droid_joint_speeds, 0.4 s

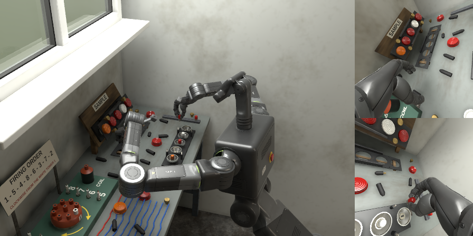R joints 105 66 -89 123 -123 87 -101, 496 -305 114, 4 -2 -100, 92 -39 4, 10, tips 15 33 124, 24 58 125, 6 59 125, -10 43 56, -22 42 51. L joints 102 44 -78 106 76 -71 33, 539 121 154, 0 0 -100, -87 50 0, 74, tips 15 -2 124, 24 -91 125, 6 -91 125, -10 -40 66, -21 -39 60. Torso joints 191. Base. Camera -294 1261 1132, 39 -77 -51, -88 -47 2

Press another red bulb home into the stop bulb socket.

[-0.03, -0.12, 0.07, 0.31, 0.08, -0.15, -0.19, 1.00, 0.000, 0.000, 0.000, 0.000, 0.000, 0.000, 0.000, 0.000, 0.000, 0.000, 0.000, 0.000, 0.000, 0.000, 0.000, 0.00, 0.00, 0.00, 0.00, 0.00, 0.00, 0.00, 0.22, 0.000, 0.000, 0.000, 0.000, 0.000, 0.000, 0.000, 0.000, 0.000, 0.000, 0.000, 0.000, 0.000, 0.000, 0.000, 0.000, 0.000, 0.000, 0.000]
